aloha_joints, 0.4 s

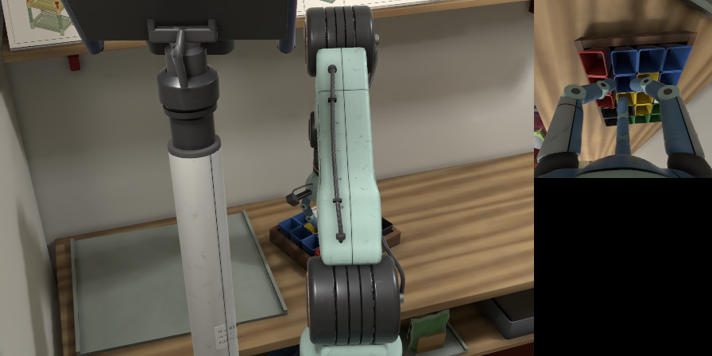R joints 25 35 107 2 27 -7, 449 -218 94, 7 -6 -100, 94 -33 9, 25, tips 0 -20 147, 18 10 147, -18 10 146. Torso joints 306. Base. Camera -593 375 996, 77 -33 -55, -40 -92 -1
[0.430, 0.616, 1.868, 0.038, 0.479, -0.116, 0.18, 0.000, -0.020, 0.147, 0.018, 0.010, 0.147, -0.018, 0.010, 0.146, 0.306, 0.000, 0.000, 0.000]

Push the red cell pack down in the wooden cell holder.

[0.514, 0.593, 1.897, 0.132, 0.486, -0.574, 0.17, 0.000, -0.021, 0.147, 0.017, 0.010, 0.147, -0.018, 0.010, 0.147, 0.306, 0.000, 0.000, 0.000]
